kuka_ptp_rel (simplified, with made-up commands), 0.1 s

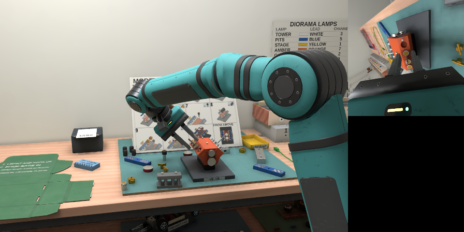R joints -47 15 90 -39 97 30, 622 397 116, 23 -66 -71, -24 67 -70, 26. Camera -433 289 473, 96 15 -24, 15 -99 -1

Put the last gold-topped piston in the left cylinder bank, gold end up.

PTP_REL {A1 -0.89, A2 0.03, A3 -1.93, A4 2.80, A5 0.69, A6 0.21}
